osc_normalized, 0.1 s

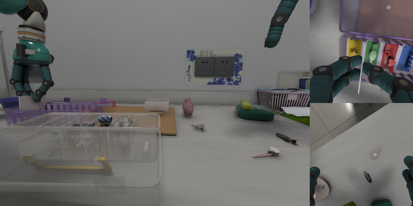R 438 -33 942, 0 0 -100, 0 100 0, 126, tips 0 -75 146, 12 74 147, -12 74 147. L 314 569 831, -9 1 -100, 56 -83 -5, 0, tips 0 8 145, 12 -6 147, -12 -7 146. Base. Head 34 10. Camera 163 52 884, 81 56 -17, 56 -83 0

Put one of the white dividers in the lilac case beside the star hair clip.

[0.000, 0.000, 0.000, 0.000, 0.000, 0.000, -1.00, 0.000, 0.000, 0.000, 0.000, 0.000, 0.000, 0.000, 0.000, 0.000, 0.000, 0.000, 0.000, 0.000, 0.000, 0.000, 1.00, 0.000, 0.000, 0.000, 0.000, 0.000, 0.000, 0.000, 0.000, 0.000, 0.000, 0.000, 0.000, 0.000, 0.000]
